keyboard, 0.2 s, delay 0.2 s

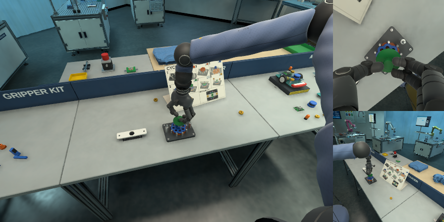R 70 635 597, -1 100 0, 80 1 -60, 17, tips 0 -22 159, 15 17 160, -15 17 160. Base. Head -13 44. Camera 753, 0 70 71, 100 0 0

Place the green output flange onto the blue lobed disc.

> f2 w1 x15
